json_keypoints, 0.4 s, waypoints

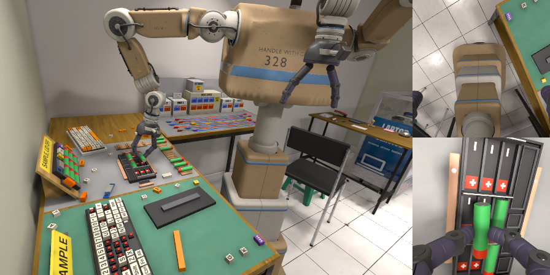R 20 -515 52, 9 -21 -97, 50 -84 23, 11, tips 0 -14 145, 0 14 146. L 283 -26 380, 0 0 -100, 0 -100 0, 126, tips 0 75 146, 0 -74 147. Base. Camera 827 -379 482, -91 14 -38, 10 99 11
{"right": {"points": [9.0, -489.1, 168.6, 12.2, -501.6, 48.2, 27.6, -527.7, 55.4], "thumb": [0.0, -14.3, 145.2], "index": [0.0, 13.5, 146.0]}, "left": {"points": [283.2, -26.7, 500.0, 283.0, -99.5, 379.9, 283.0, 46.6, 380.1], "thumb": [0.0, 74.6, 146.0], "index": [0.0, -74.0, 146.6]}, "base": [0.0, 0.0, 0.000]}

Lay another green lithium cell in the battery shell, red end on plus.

{"right": {"points": [14.0, -498.1, 162.6, 21.5, -516.1, 43.8, 29.7, -533.7, 48.7], "thumb": [0.0, -0.7, 139.0], "index": [0.0, -7.4, 136.4]}, "left": {"points": [283.1, -26.5, 499.9, 283.0, -99.5, 379.9, 283.0, 46.6, 380.0]}, "base": [0.0, -0.1, 0.000]}
